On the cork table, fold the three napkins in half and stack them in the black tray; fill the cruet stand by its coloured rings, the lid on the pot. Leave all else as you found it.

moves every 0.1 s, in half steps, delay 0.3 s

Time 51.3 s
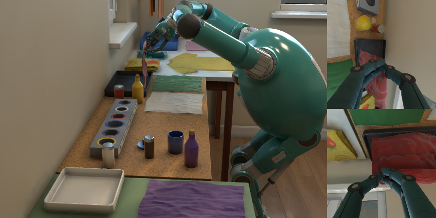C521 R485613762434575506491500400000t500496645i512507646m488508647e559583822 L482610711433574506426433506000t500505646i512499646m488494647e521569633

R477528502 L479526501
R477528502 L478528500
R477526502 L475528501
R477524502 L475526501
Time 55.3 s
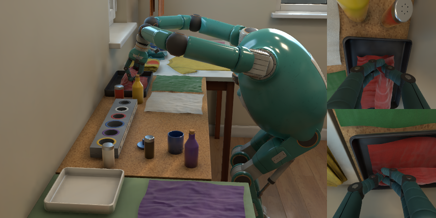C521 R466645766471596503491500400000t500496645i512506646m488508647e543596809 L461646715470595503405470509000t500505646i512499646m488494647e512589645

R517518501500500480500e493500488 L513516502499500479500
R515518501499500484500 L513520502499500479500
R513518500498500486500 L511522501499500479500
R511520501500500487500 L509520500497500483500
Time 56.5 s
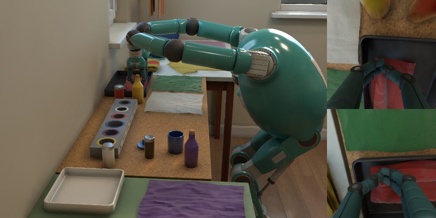C521 R475655766501600500491500400000t500496645i512506646m488508647e539600803 L468655715506600500401506509000t500505646i512499646m488494647e510597656

Rt500505497i500498498m500494497 Lt500493496i500501498m500505497
Rt500491500i500508500m500505499 Lt500506499i500489500m500494499
Rt500482500i500515500m500513499 Lt500515500i500484501m500487500
Rt500480501i500515501m500515500 Lt500517500i500483501m500486500
Rt500487501i500510501m500511501
Rt500495500m500505500 Lt500505500m500496500
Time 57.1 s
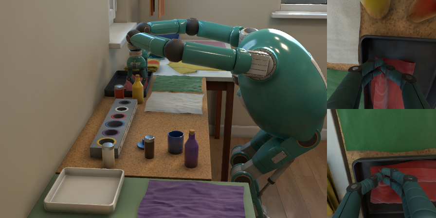C521 R475655766501600500491500400000t500493645i512510646m488509646e539600803 L468655715505600500401505509000t500507645i512494645m488492646e510597656

Ri500501500m500501500
hold
hold
hold
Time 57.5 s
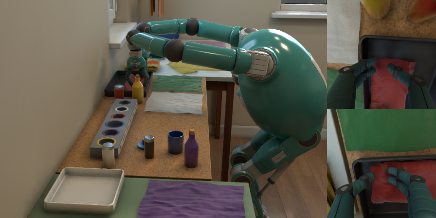C521 R475655766501600500491500400028t500477645i512522647m488522647e539600803 L468655715505600500401505509024t500522645i512480646m488480646e510597655

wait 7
R500492500 L500492500500502500500t500501500i500498500m500498500
R500482500 L500482500
R500470500 L500472500499502502500
R501464498 L500466500499504502500t500501500
R503462499501500503500 L502462501501510503500
R506464501 L504462500500518504500
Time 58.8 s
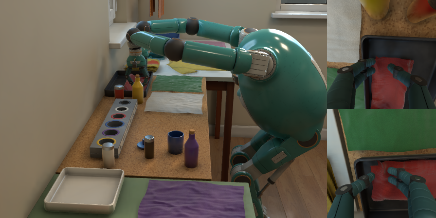C521 R475652766501600500491500400028t500477645i512522646m488522647e539600803 L468653715505600500401505510027t500522645i512478646m488479647e510596656

R510466502 L511468501500524504500
R516472503 L516472503501528503500
R521480503 L522478506501528503500
R522486504 L524486505501524503500
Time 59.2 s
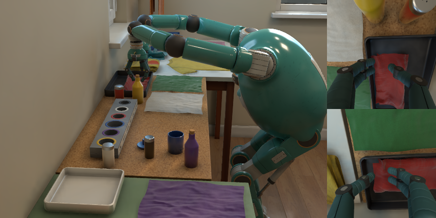C521 R476644766499600500491500400028t500477645i512522646m488522647e540596803 L469645715502600499402503520028t500523645i512478646m488478647e511592655

R521490503e511486514 L521492503499518502500
R514494502 L514496502500514500500
L509498504500508500500
R502502501
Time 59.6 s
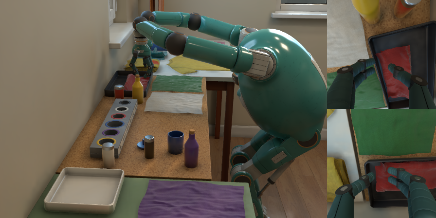C521 R480640767499600500491500400028t500477645i512522646m488522647e542594806 L474641716500600500408500538028t500523645i512478646m488478647e511590653

L500500500
hold
hold
R502500501500496500500 L504500502
